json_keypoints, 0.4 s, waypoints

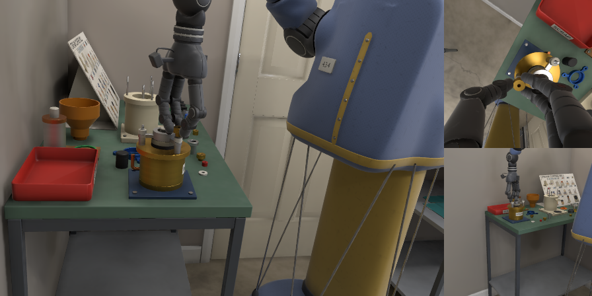R 655 34 162, 0 -1 -100, 16 -99 1, 12, tips 0 -19 176, 15 15 177, -15 16 178. Camera 1015 742 400, -53 -78 -33, -85 52 13
{"arm": {"points": [655.9, 35.2, 282.1, 653.0, 50.2, 162.0, 658.0, 18.5, 162.2], "thumb": [0.0, -19.0, 176.0], "index": [15.2, 14.9, 177.2], "middle": [-15.2, 16.2, 177.7]}}

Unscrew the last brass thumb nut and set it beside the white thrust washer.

{"arm": {"points": [653.1, 33.5, 283.2, 644.2, 38.4, 163.2, 660.9, 27.3, 163.2], "thumb": [0.0, -8.6, 172.2], "index": [15.2, 9.5, 175.5], "middle": [-15.2, 8.7, 174.8]}}
